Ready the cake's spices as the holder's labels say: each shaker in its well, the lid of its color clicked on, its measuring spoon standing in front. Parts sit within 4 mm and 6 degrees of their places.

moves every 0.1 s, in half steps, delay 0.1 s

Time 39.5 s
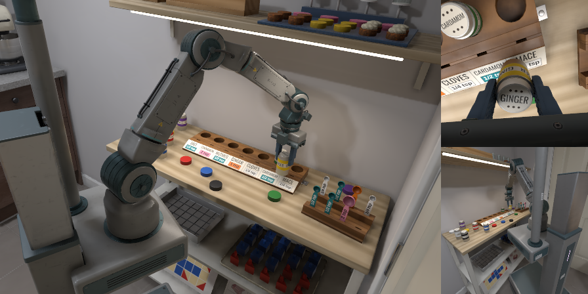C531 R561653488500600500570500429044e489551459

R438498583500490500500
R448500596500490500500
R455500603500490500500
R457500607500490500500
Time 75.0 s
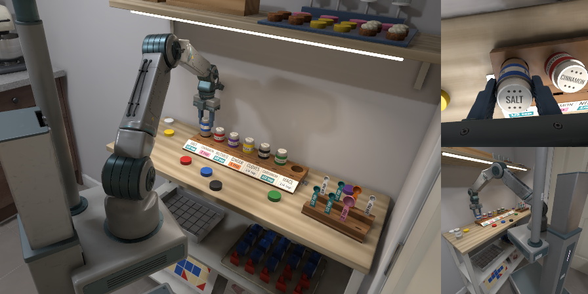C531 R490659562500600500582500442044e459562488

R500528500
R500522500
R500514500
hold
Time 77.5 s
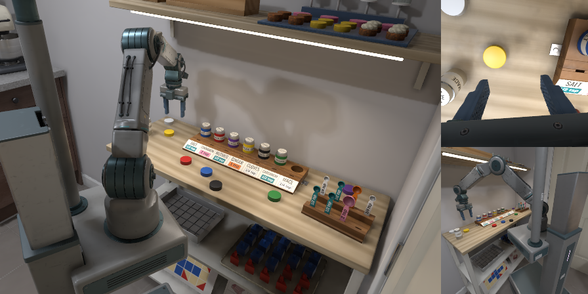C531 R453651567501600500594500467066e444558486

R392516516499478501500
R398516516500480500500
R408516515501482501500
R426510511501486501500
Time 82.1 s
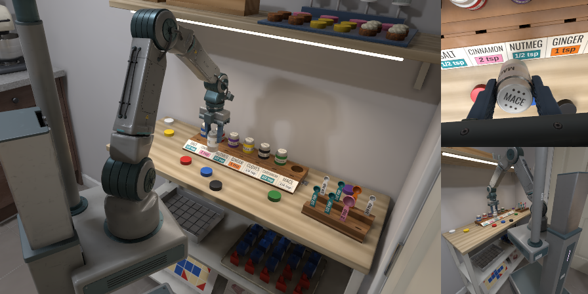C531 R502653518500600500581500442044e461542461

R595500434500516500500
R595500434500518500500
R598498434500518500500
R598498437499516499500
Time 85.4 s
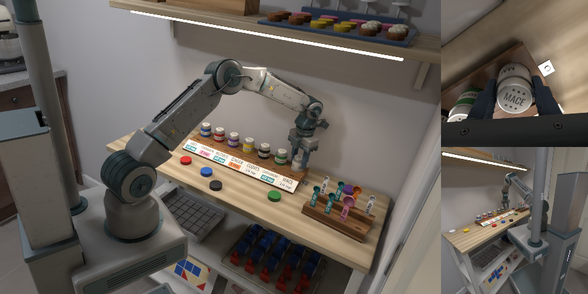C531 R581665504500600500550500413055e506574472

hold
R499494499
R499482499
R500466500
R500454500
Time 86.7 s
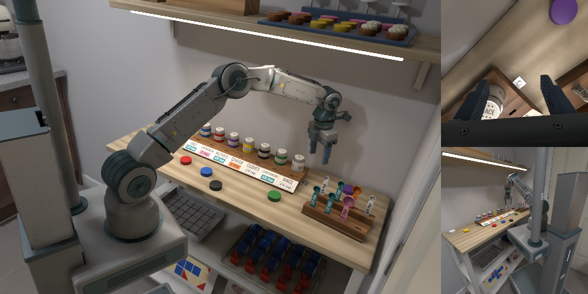C531 R599654496509600503530500405066e512576467

R599552453503534483500
R592548457502532484500
R575538465502524487500
R554526475500514492500
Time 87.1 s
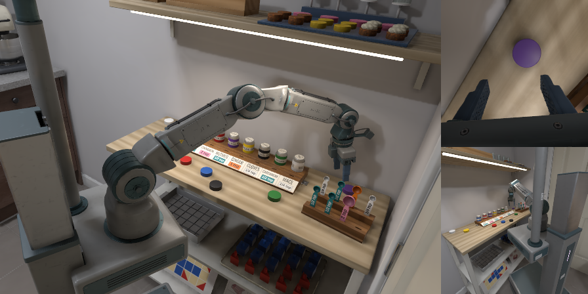C531 R619664486521598501506500400066e523591464

R530514485500506494500
hold
hold
hold
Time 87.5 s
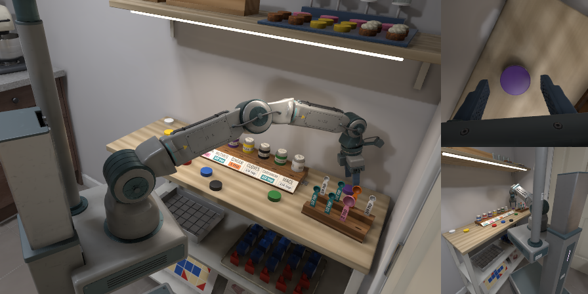C531 R627668483525597500499500400066e528599461

hold
R503522500
R504544499
R503554497
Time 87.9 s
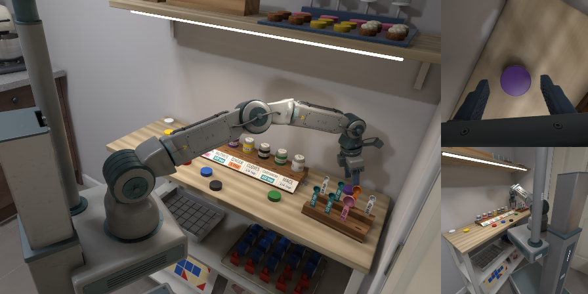C531 R627671483525597500500500400066e528599461

R501542499
R500522500
hold
hold
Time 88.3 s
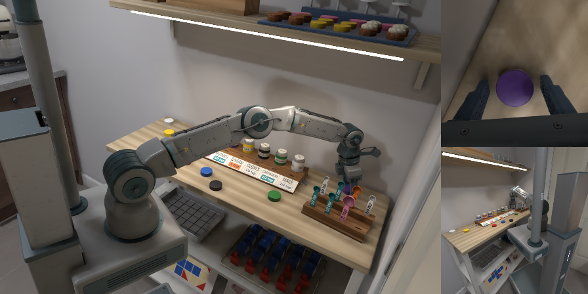C531 R627678483525597500500500400066e529604461

R500500500500500500460
R500500500500500500460
R500500500500500500460
R500500500500500500490
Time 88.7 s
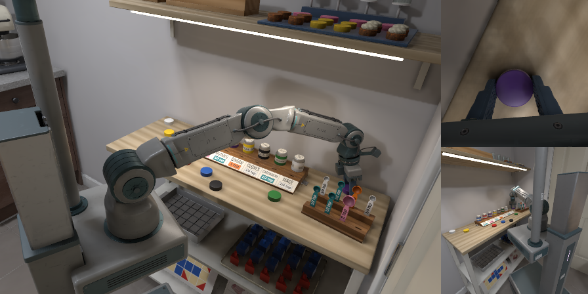C531 R627678483525597500500500400045e529604461

R500494500500500500490
R500484500500500500490e496498507
R500464500e494488503
R499446501500496500500
R496428501500492500500
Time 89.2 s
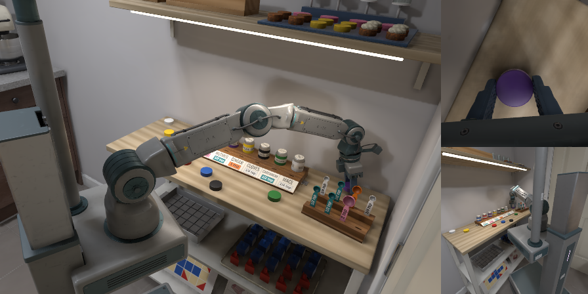C531 R627673483525597500500500400045e528603462

R490416501500486500500
R480416508500484500500
R465426512499482501500
R449444522499482501500
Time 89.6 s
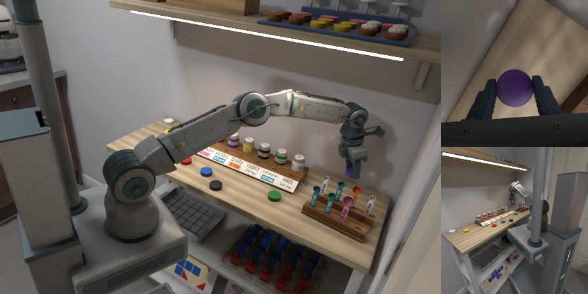C531 R625657484525597502509500400045e526593461

R433462529500480500500
R419478532500480500500
R404492536500476500500
R395500542499474501500
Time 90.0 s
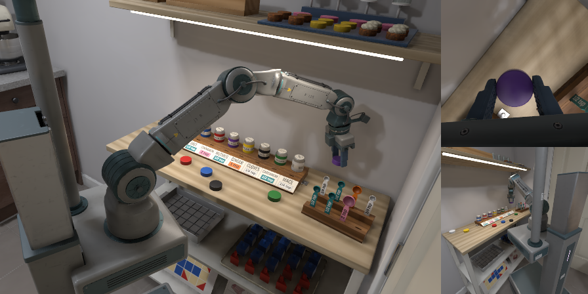C531 R610650489525597506523500403045e515577464

R391502543499474501500e424434514
R391502543499474501500e428440509
R392502544501474501500e431446504
R392502547501474501500e436452498
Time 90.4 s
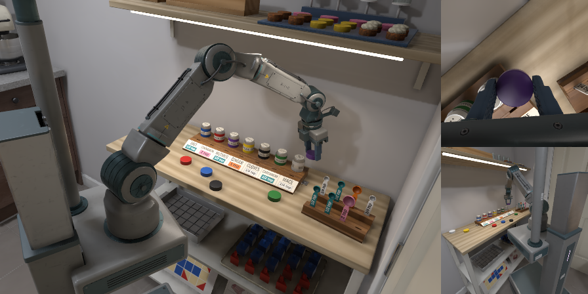C531 R588651498523597510541499409045e499563466

R395502550499474501500
R398502556499474501500
R399502560500474500500
R402502566500474500500
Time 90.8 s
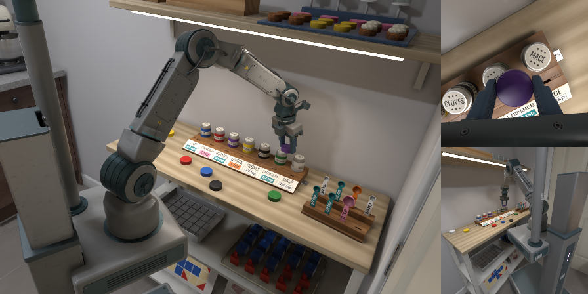C531 R567651508521597514557500418045e487554466

R403500570500474500500
R406502573500474503500
R406502573501474501500
R406502573500474500500
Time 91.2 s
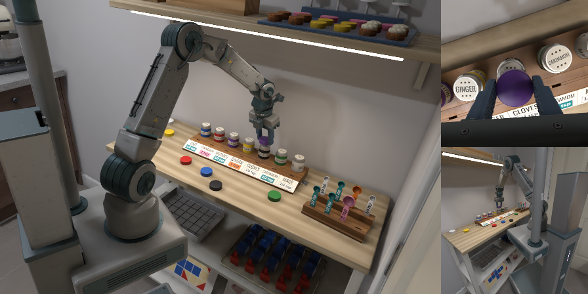C531 R548652522517597517571500430045e477550467

R406502573500474500500
R412502570500476500500
R419502563501480501500
R433500552501486501500
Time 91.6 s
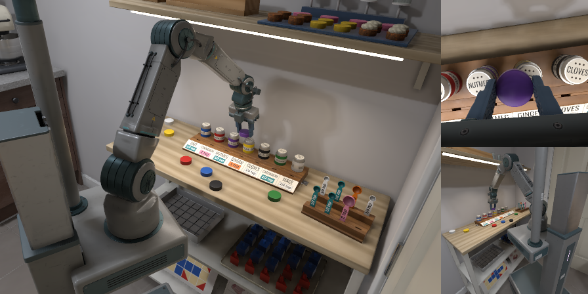C531 R529652536515597520582499443045e471549469

R454500534
R476502518500498500500
R490500507
hold
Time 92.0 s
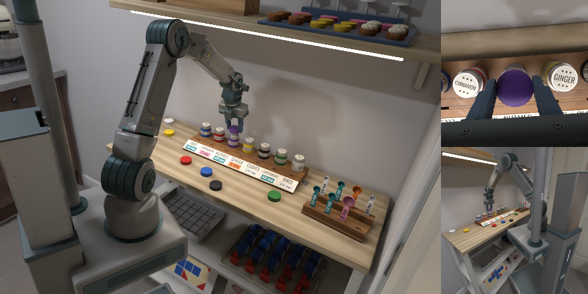C531 R521652543513597521585500447045e467549471

hold
hold
R503510500e497506511
R504518501e500510514
R501524501
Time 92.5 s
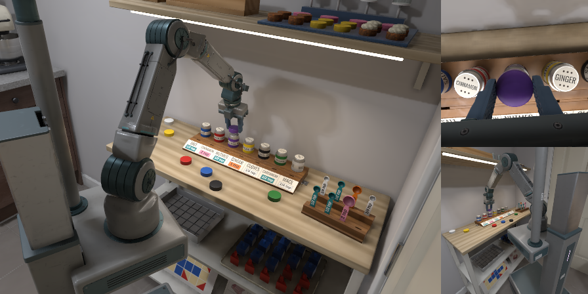C531 R521653543513597521585500447045e466550472

R500522500
R501520499
R501520499
R500520500
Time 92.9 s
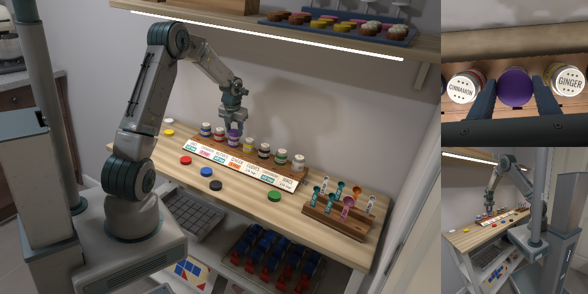C531 R521657543513597521585500447045e467551474

R500520500
R500522500
R500530500
hold
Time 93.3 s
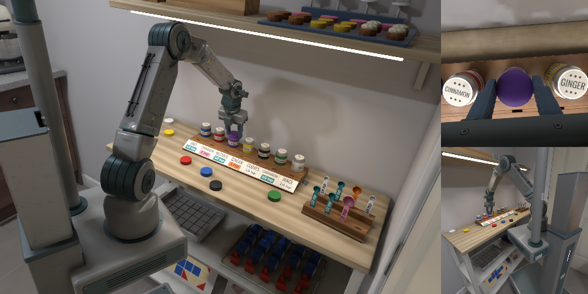C531 R521659543514597522585500447045e468552474

hold
R500516500
R500506500496500501512
R500504500
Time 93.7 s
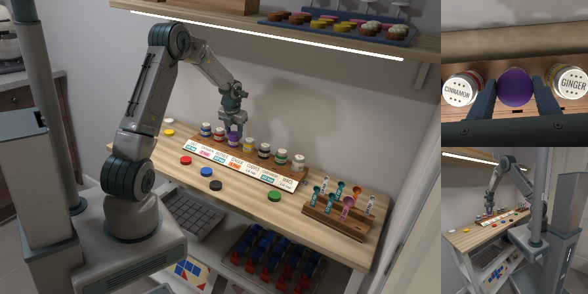C531 R521659543514596522585500447045e468552474

R501500501
hold
hold
R500494500
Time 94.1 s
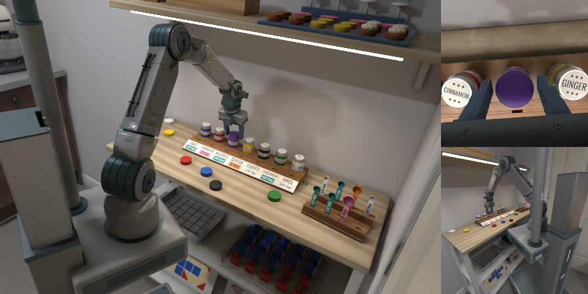C531 R521660543513597521585500447057e468552475

R500486500
R500478500
R499474499
R490472493499498501500
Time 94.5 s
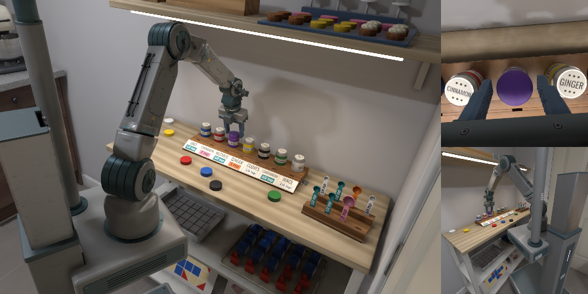C531 R521657543513597521585500447057e467552474

R476472487499498501509
R452486474494496503500
R430504465491492506500
R414522455489490508500
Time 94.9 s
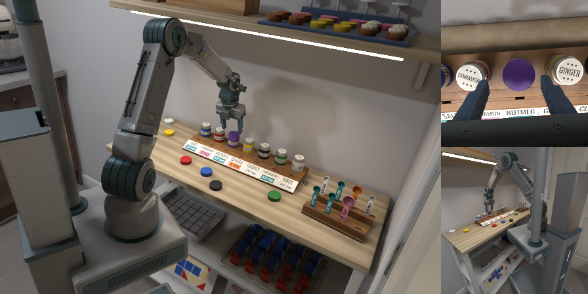C531 R516652540512597519585500448066e464548470

R408532453487490507500
R407536451487490507500
R407538451487490507500
R408538450486490508500
